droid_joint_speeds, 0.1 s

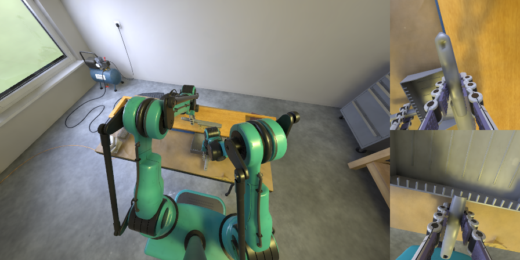R joints -26 37 157 3 96 24, 396 12 35, -12 -1 -99, 3 -100 0, 20. L joints -1 34 127 4 88 -89, 597 153 144, 2 -7 -100, 100 1 2, 21. Torso joints 100. Camera 45 17 856, 56 12 -82, 22 -98 0

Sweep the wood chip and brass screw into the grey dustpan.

[0.00, 0.00, 0.00, 0.00, 0.00, 0.00, 1.00, 0.00, 0.00, 0.00, 0.00, 0.00, 0.00, 1.00, 0.000]
